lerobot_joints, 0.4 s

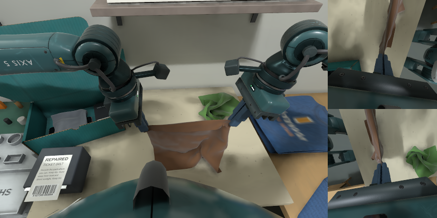R joints 105 66 -101 128 -77 76 -29, 350 -199 175, 0 24 -97, 100 0 0, 2. L joints 95 33 -90 122 -85 77 -1, 348 35 172, 0 -23 -97, -100 -1 0, 2. Torso joints 433. Base. Head -3 48. Camera 108 -4 499, 67 -4 -74, -5 -100 0
{"right_j1.pos": 105.5, "right_j2.pos": 65.8, "right_j3.pos": -101.1, "right_j4.pos": 128.5, "right_j5.pos": -76.7, "right_j6.pos": 76.3, "right_j7.pos": -28.7, "right_grip.pos": 2, "left_j1.pos": 94.8, "left_j2.pos": 33.4, "left_j3.pos": -89.7, "left_j4.pos": 121.7, "left_j5.pos": -84.8, "left_j6.pos": 77.0, "left_j7.pos": -1.0, "left_grip.pos": 2, "t1.pos": 432.9, "forward.pos": 0.0, "left.pos": 0.0, "turn_left.pos": 0.0, "pan.pos": -3.1, "tilt.pos": 48.0}

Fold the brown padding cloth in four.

{"right_j1.pos": 102.9, "right_j2.pos": 62.8, "right_j3.pos": -104.0, "right_j4.pos": 123.3, "right_j5.pos": -79.5, "right_j6.pos": 72.7, "right_j7.pos": -31.5, "right_grip.pos": 2, "left_j1.pos": 91.9, "left_j2.pos": 32.7, "left_j3.pos": -91.7, "left_j4.pos": 116.9, "left_j5.pos": -87.8, "left_j6.pos": 75.2, "left_j7.pos": -5.3, "left_grip.pos": 2, "t1.pos": 433.7, "forward.pos": 0.0, "left.pos": 0.0, "turn_left.pos": 0.0, "pan.pos": -3.1, "tilt.pos": 48.0}
